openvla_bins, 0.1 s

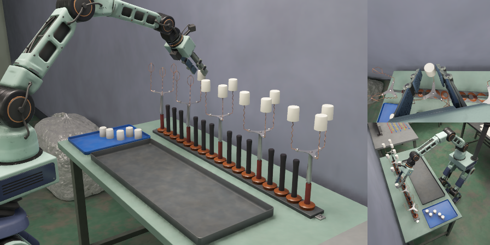R 58 -213 1786, 47 51 72, 75 20 -63, 46. Base. Camera 696, -2 -95 -32

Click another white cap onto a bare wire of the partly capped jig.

127 126 125 128 128 128 85 128 128 128
